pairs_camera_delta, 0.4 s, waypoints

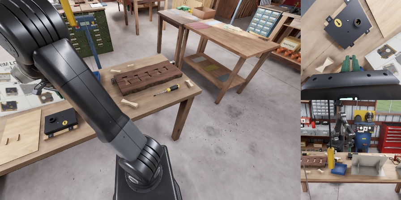R -486 -19 716, -14 57 81, -98 -20 -2, 8. Base. Camera 663, 0 -67 -74

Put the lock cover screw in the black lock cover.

position x=-23 y=+65 z=-11 rotation rx=-3.9 ry=-11.2 rz=-25.9 grip=-8 | base forward=+0 left=+0 turn_left=+0.0
